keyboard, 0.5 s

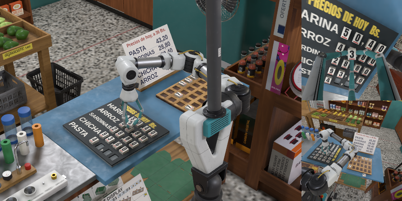R -94 1324 1713, 0 100 -1, 59 -1 -81, 28, tips 0 -20 199, 18 11 200, -18 10 200. Base. Camera 1383, 0 57 82, 100 -1 0

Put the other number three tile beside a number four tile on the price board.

> a90 f1 s81 e16 x15
